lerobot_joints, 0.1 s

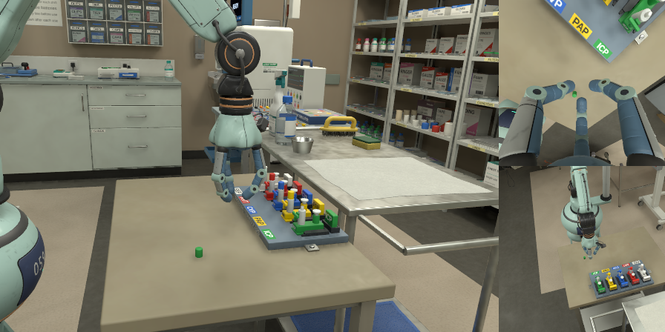R joints 6 20 113 1 40 73, 437 -47 110, 1 0 -100, 18 -98 1, 26, tips 0 -21 146, 19 11 147, -18 10 147. Torso joints 291. Base. Camera 262 -757 374, 26 92 -28, 96 -26 4
{"j1.pos": 6.0, "j2.pos": 19.7, "j3.pos": 112.5, "j4.pos": 0.9, "j5.pos": 40.3, "j6.pos": 72.9, "grip.pos": 18, "thumb_x.pos": 0.0, "thumb_y.pos": -21.0, "thumb_z.pos": 146.5, "index_x.pos": 18.6, "index_y.pos": 10.5, "index_z.pos": 147.0, "middle_x.pos": -18.4, "middle_y.pos": 10.2, "middle_z.pos": 146.8, "t1.pos": 291.5, "forward.pos": 0.0, "left.pos": 0.0, "turn_left.pos": 0.0}

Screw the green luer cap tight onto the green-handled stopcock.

{"j1.pos": 9.7, "j2.pos": 16.5, "j3.pos": 121.7, "j4.pos": 1.3, "j5.pos": 34.5, "j6.pos": 49.9, "grip.pos": 18, "thumb_x.pos": 0.0, "thumb_y.pos": -20.7, "thumb_z.pos": 147.2, "index_x.pos": 18.7, "index_y.pos": 10.7, "index_z.pos": 146.9, "middle_x.pos": -18.6, "middle_y.pos": 10.1, "middle_z.pos": 146.7, "t1.pos": 291.4, "forward.pos": 0.1, "left.pos": 0.0, "turn_left.pos": 0.0}
